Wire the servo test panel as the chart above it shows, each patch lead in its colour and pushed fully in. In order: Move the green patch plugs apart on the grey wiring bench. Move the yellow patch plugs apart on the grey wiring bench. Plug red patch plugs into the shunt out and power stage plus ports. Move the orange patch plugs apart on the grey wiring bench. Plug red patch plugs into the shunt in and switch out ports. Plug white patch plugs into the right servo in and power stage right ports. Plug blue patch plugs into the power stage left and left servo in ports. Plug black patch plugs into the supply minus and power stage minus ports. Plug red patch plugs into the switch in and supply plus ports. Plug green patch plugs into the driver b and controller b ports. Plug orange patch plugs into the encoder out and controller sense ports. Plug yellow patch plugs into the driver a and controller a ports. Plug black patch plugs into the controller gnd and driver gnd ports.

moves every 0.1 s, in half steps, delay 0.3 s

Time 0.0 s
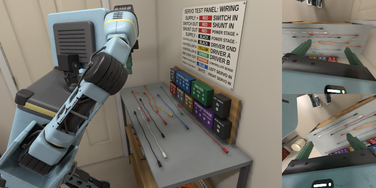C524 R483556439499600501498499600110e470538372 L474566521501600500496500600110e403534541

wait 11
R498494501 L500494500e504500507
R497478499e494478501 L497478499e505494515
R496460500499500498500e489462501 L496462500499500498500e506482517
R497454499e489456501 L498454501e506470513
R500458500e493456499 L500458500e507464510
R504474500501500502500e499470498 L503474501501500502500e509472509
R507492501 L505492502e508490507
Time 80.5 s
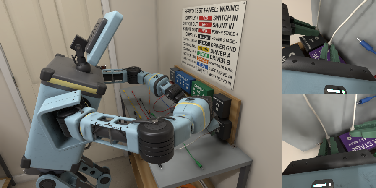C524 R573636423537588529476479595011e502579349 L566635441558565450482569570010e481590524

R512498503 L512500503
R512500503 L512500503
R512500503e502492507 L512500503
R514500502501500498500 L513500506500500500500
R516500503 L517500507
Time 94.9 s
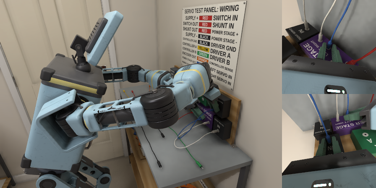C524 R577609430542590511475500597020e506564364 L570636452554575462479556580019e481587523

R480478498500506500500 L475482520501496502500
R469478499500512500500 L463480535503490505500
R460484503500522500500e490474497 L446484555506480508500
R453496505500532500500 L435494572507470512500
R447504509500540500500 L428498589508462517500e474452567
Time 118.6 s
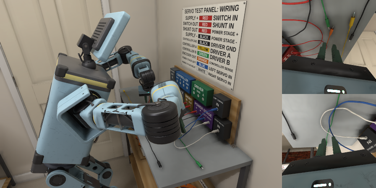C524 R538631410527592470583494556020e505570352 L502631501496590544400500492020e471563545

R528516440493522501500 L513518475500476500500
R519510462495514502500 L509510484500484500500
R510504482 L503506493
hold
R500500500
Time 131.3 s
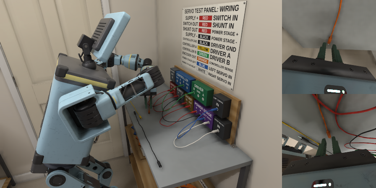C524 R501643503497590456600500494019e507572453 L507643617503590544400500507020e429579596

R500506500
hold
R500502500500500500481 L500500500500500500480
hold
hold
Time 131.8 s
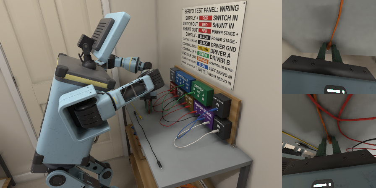C524 R501649503497590456600500494019e507575454 L507649617503590544400500509020e430581596

hold
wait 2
R497492501 L499490497
R497478503 L498476495
R495456507 L493456490
R490438509 L486442487
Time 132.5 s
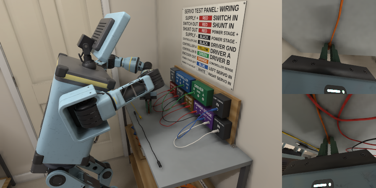C524 R501649503498590456600500494010e507575454 L507649617503590544400500508010e430581596

R481424509501498498500e488452503 L470438483
R473420508501496498500 L453444477
R476424509502488496500e487460499 L433456473
R489434510504480495500e494478499 L415470469
R511444514510468493500 L407474468
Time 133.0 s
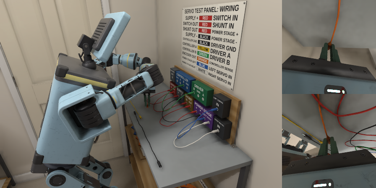C524 R499636505498590457600500495010e505568454 L504637615504590544400500509010e425576598

R532452516512460492500 L407476468
R542456518513454490500e493456486 L419474465497504501500
R546458520514452489500e495456481 L440470463498508499500
R549460522515452487500e504470476 L475464456498516499500
R549466522515452487500e510480472 L513458449496526498500
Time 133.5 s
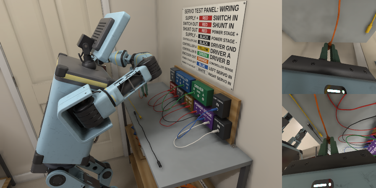C524 R500618509514593465597493521010e503557451 L480627606504590544400501509010e401575603

R549472522515450487500e513482464 L549452443495534496500
R548474521516450489500e517484462 L568448440496538494500e543466492
R545476522516452489500e524498460 L576450437496542494500e549464489
R547478523516452488500e527508459 L579452434494544493500e551468487
R544484524514452489500 L579462434494544493500e552478486
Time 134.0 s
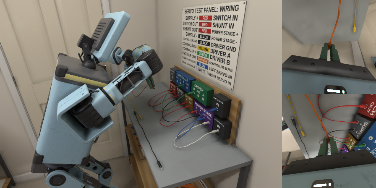C524 R511609514534593486580479557010e505551445 L479618594514590540404503527010e400572603

R542482523514452489500 L581468435494544493500e553480484
R542484523516450488500 L582472431495544491500
R541492522516452489500 L581478430495544491500
R541496522516452489500 L581482429495546491500
R540500524515452487500 L583490429494546493500
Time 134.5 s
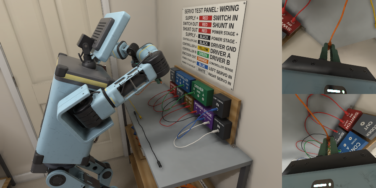C524 R523603520543589516544463582010e511552435 L500606577532591526422510562010e414564599

R540502524515452487500 L583498429494546493500
R539504521514454489500 L579506434495544491500e560506472
R538512519512462492500 L569516447497534492500
R535518515509472495500 L557522464496526494500
R528524510506484496500 L543526482497516497500
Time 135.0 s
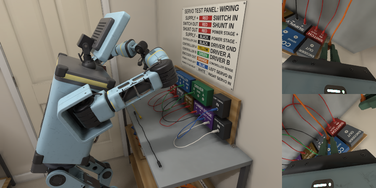C524 R535603527537579549496448585010e519561422 L524603556545589503459518590010e434564591

R522524510 L529524498
R513516506 L516516503
R508508501500500500500 L507508503
hold
hold
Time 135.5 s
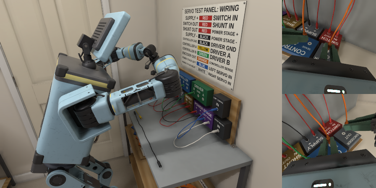C524 R543608530530574560479444580010e521568420 L536609549547588493475521595010e441568588

hold
hold
L500500500
R503500503 L504500500
R508502506 L508502501
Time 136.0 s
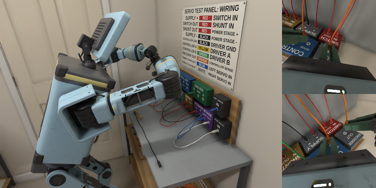C524 R544609530530574560479444580010e521569420 L537609550547588493475521595010e442568588

R510504507 L510502502499502502500
R511504505 L510502502
R509502504 L510502502
R509500504 L512502503
R512500503 L512500503
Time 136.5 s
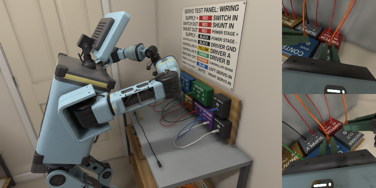C524 R545609531530574560479444580010e521569421 L538610550547588493476521595010e443568587

R512500503 L512500503
R515500505 L514500504
R518500504 L515498505
R518500504 L515500505
R520500504 L516500503
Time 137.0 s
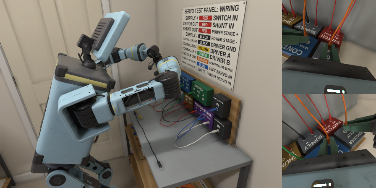C524 R548609532530575560479444580010e521570423 L541610550546588492476521595010e445569585

R524500506502502496500 L520500504
R525500507 L524500506
R527500508 L524500506
hold
hold
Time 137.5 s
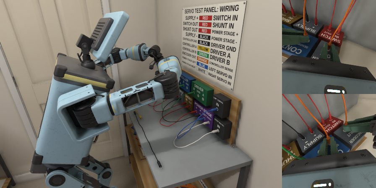C524 R549609532529575559479444581010e521571424 L542610551545589492476521595010e447569584

R512500503 L510500502
R504500500502502496510 L504500500500500496510
R503500499 L502500501
hold
hold
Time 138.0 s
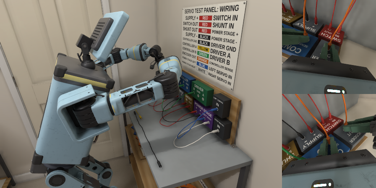C524 R550609532529575559479444580010e521571424 L543610551545589492476521595010e447569583

R496498500 L498498499
R495496496 L496492500
R493490490 L490486502500498500500
R483484479499506502500 L475480507502492501500
R472484470497512503500 L457480514501486503500
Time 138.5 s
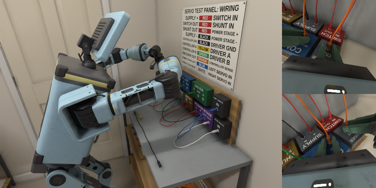C524 R550609532531574560479444580020e521570423 L544610551547588492476521595020e446569584

R459492465489524504500e494460489 L436488527501474503500e449476528
R447500462486534507500e488454503 L419498541502462505500e440478533
R441510461483542510500 L407508549503454508500
R440518458482546512500 L402516553503448508500
R436522457480548511500 L400524554502446510500
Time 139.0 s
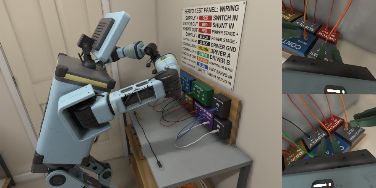C524 R543606525536578552491448585020e520562420 L533606556546589500462520590020e436564590

R434526456480548511500 L397528555502444510500
R432530457480548511500 L397532555504444511500
R433534458480548511500 L398536554505446509500
R433536458480548511500 L399540552503446508500e442512518
R432540457479548513500 L399544552502446510500
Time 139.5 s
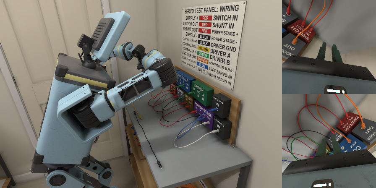C524 R526611514544587521533463587020e515556428 L506611570535591523423514562020e419565598

R429544458479548513500e483506543 L400546550502446510500
R427548457480550511500 L400552550502446510500
R429550458480548511500 L402552549505448509500
R429554458482548512500 L403556547505450509500
R434550462483544510500 L412552542503454508500
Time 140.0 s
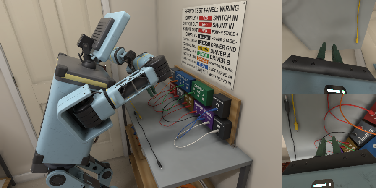C524 R507622502536592486571482568020e511557439 L479622584513592538402506517020e404571603

R440544467485538509500 L423544536502460505500
R456532476488530508500 L442534527502470505500
R471520485491520505500 L462522516500480504500
R488510493 L483510508501490503500
L495502502
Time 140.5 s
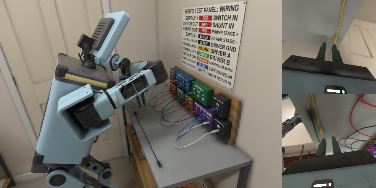C524 R491634493519591463592496539020e510564445 L457634594492590542402502479020e392578604

hold
hold
R499508497 L499506502
R500520496500502500500 L498516504
R500534491 L497528507
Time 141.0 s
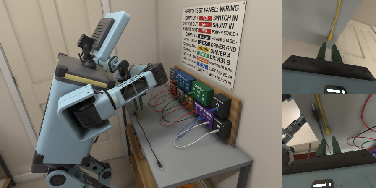C524 R487637491514590458595500530020e510566446 L452637596487590542405500470020e389580604

R500542489 L496534509
R501538492502500501500 L496536509
R502530495 L495534507
R504522500 L498528504
R504516502 L500522500
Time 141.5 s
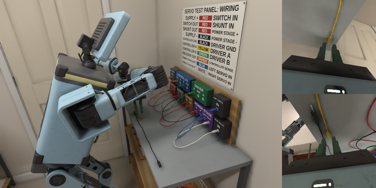C524 R487644489513590458595500530020e512571446 L451643598486590542405500470020e388582604

R504510502 L500514500
R502506501 L500508500
R500502500500502500500 L500504500
hold
hold
